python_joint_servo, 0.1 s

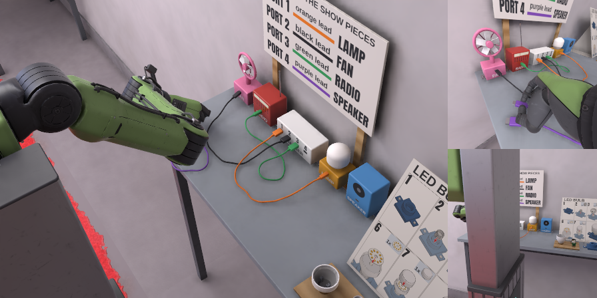R joints -9 42 92 -98 152, 322 -559 27, 30 -37 -88, -78 -63 -1, 1, tips 18 35 106, 20 58 109, 6 43 69, -10 41 61. Torso joints 824. Base. Camera -721 -85 1127, 60 -31 -74, -54 -84 -8
arm.servo_j([-0.164, 0.740, 1.603, -1.710, 2.655])
arm.gripper.move(0.001)
arm.move_thumb(0.018, 0.035, 0.106)
arm.move_index(0.020, 0.058, 0.109)
arm.move_middle(0.006, 0.043, 0.069)
arm.move_ring(-0.010, 0.041, 0.061)
torso.move(0.824)
base.move(0.000, 0.000, 0.000)

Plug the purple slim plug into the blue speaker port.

arm.servo_j([-0.152, 0.732, 1.606, -1.743, 2.662])
arm.gripper.move(0.000)
arm.move_thumb(0.019, 0.044, 0.102)
arm.move_index(0.021, 0.048, 0.103)
arm.move_middle(0.006, 0.043, 0.066)
arm.move_ring(-0.010, 0.041, 0.059)
